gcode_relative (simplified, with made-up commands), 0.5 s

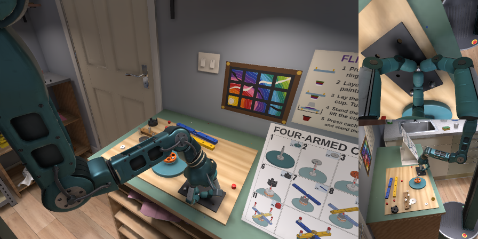R 406 -65 16, 0 0 -100, -75 67 0, 9, tips 0 -12 136, 11 6 136, -11 7 136. Base. Camera 115 -361 547, 51 70 -50, 80 -59 -1

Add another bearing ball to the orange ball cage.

G91 G1 X-4.3 Y50.4 Z30.1 A-0.1 B-0.1 C9.6 S0.0
